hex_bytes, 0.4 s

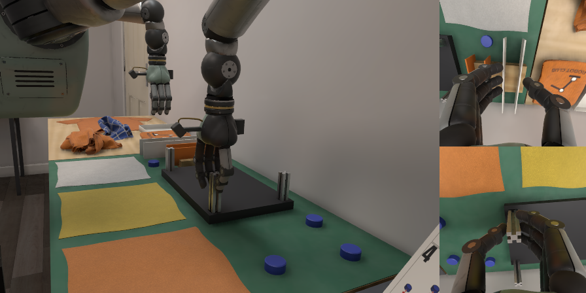R 1 240 688, -1 100 3, -45 -3 89, 16, tips 0 -16 145, 23 14 146, 0 17 147, -23 14 146. L -206 156 1176, 1 100 0, -44 1 90, 33, tips 0 26 145, 23 -24 147, 0 -24 147, -23 -24 147. Base. Camera 330, 1 23 97, 100 -4 0

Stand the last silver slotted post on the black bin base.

802805836800800800FE1800800800800800800800800800800800800800800800800800800BDD800800800800800800800800800800800800800800800
